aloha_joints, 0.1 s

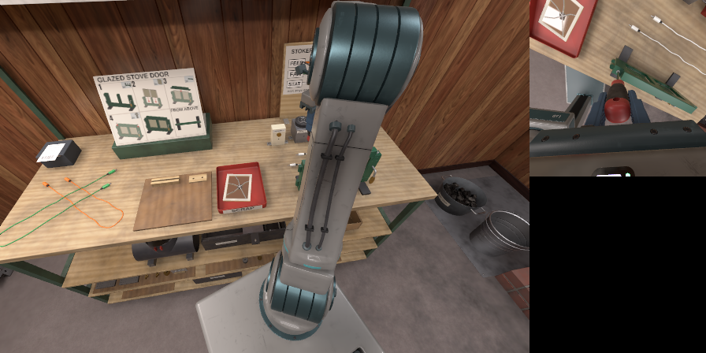R joints 43 16 6 98 -2 67 129, 427 -297 351, -1 0 -100, 24 -97 0, 31. Torso joints 591. Base. Head -28 50. Camera -10 114 778, 57 -30 -77, -47 -88 0
[0.755, 0.271, 0.097, 1.706, -0.035, 1.173, 2.254, 0.28, 0.591, 0.000, 0.000, 0.000, -0.489, 0.872]

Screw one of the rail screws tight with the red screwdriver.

[0.680, 0.278, 0.005, 1.711, -0.005, 1.161, 2.753, 0.20, 0.590, 0.000, 0.000, 0.000, -0.489, 0.872]
